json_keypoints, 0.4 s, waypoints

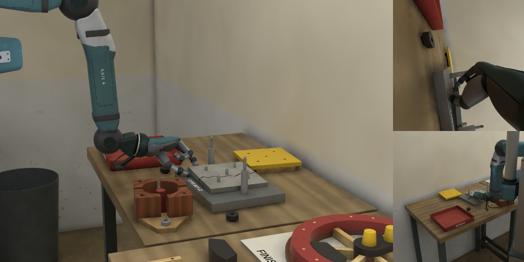R 401 512 895, 67 34 -66, -2 90 44, 11, tips 14 29 123, 17 67 125, 6 44 67. Base. Camera 1360 -547 1361, -64 73 -24, 75 66 0
{"arm": {"points": [319.7, 471.5, 974.2, 400.9, 498.0, 888.4, 400.1, 526.2, 902.2], "thumb": [14.0, 29.2, 122.9], "index": [16.7, 67.4, 125.1], "middle": [6.5, 43.9, 66.9]}, "base": [0.0, 0.0, 0.000]}

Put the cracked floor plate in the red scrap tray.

{"arm": {"points": [319.6, 475.9, 974.8, 401.0, 508.2, 892.2, 400.2, 526.2, 900.9], "thumb": [15.8, 33.2, 122.9], "index": [16.6, 57.7, 123.2], "middle": [6.5, 44.9, 64.2]}, "base": [0.1, 0.0, -0.001]}
